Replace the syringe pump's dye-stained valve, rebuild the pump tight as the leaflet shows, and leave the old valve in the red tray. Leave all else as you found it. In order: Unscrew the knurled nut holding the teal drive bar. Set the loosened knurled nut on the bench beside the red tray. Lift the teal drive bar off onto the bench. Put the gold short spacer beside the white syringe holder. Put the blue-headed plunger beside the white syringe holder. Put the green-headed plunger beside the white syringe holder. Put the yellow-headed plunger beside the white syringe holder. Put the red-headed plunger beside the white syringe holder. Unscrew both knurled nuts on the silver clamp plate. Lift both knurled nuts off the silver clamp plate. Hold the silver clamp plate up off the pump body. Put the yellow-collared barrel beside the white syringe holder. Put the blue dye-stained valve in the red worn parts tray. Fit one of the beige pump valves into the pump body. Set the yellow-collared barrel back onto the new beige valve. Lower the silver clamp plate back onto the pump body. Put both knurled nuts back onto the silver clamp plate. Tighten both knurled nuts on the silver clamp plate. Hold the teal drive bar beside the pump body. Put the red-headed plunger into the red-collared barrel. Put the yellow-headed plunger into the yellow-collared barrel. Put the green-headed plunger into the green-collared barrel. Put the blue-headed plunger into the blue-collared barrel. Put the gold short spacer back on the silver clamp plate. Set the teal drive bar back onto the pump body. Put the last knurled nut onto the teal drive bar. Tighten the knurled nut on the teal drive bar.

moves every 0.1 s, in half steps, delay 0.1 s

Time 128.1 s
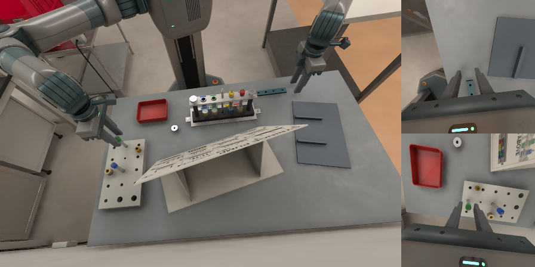C562 R413643324500600500507500400034e348579379 L587661384500600500507500400042e624592461

R500480502
R500462502
R505438505
R515420508
R542422516
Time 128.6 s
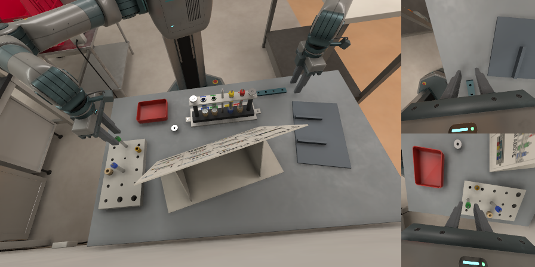C562 R413635324500600500507500400034e348576379 L587661384500600500507500400042e624592461

R571438526e547460478
R598460534
R616474540
R625482544
R629484544
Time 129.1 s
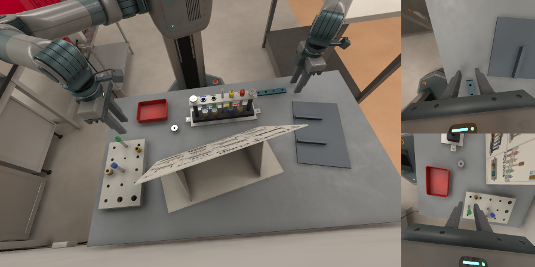C562 R432626330500600500507500400034e360569373 L587661384500600500507500400042e624592461

R629484544e592470464
R629484546e597470467
R629484546e601468472
R629486546
R629486544
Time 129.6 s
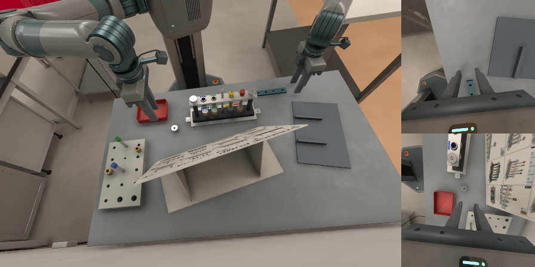C562 R459623339499600500507500400034e380563367 L587661384500600500507500400042e624592461

R629486544
R627484544
R627484544
R627484544e620480496
R627486544
